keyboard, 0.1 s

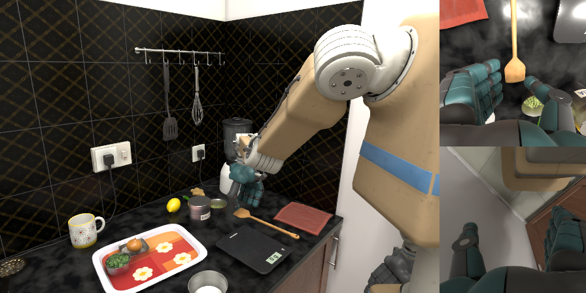R 634 770 763, 0 100 0, -100 0 -1, 156, tips 0 -96 181, 43 93 184, 14 93 184, -14 93 184, -43 93 184. L 99 555 1065, -1 100 -1, -70 -1 -72, 51, tips 0 40 180, 43 -37 183, 14 -37 183, -14 -37 183, -43 -37 183. Camera 1451, 0 28 96, 100 0 0

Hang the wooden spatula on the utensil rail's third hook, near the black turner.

-
